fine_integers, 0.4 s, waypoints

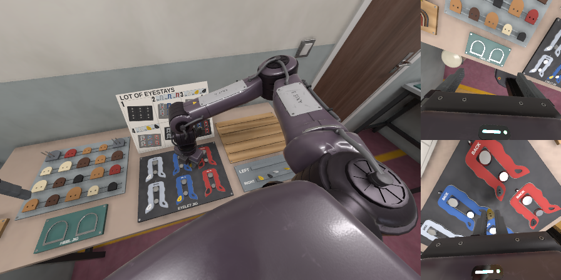R 418 -122 58, 0 -1 -100, -87 -50 1, 15. L 446 362 273, 0 0 -100, 0 -100 0, 110. Base. Head -31 53. Camera 120 -37 633, 51 -32 -80, -52 -85 0
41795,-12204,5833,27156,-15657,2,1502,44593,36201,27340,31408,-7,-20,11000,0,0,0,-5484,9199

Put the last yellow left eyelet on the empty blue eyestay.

44793,-5243,4172,27192,-15670,-5,716,44571,36229,27320,31399,-8,-51,11000,14,10,2,-5482,9199
